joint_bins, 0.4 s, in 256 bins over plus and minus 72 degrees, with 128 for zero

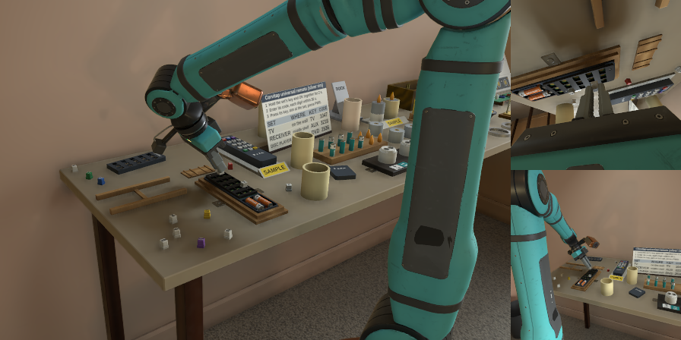R joints -41 -4 122 -33 74 126, 500 227 65, 23 -49 -84, 95 32 7, 10. Camera -440 479 470, 86 -31 -39, -33 -94 3

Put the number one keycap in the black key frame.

128 128 129 128 127 129 19
